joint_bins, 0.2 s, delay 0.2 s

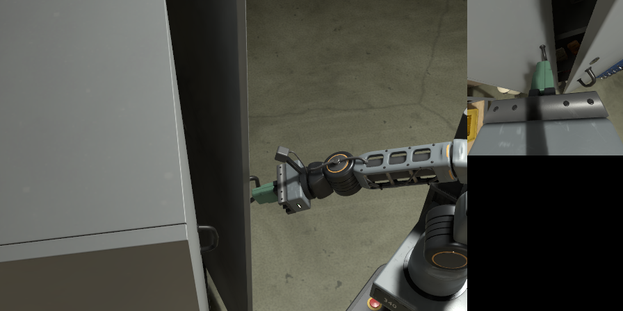R joints 63 -18 134 -87 -10 -98, 282 -359 1212, 57 -71 -42, -78 -62 -1, 0. Torso joints 533. Camera 972 164 2640, -43 -37 -83, -62 79 -3

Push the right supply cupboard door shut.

155 145 104 89 99 154 0 128
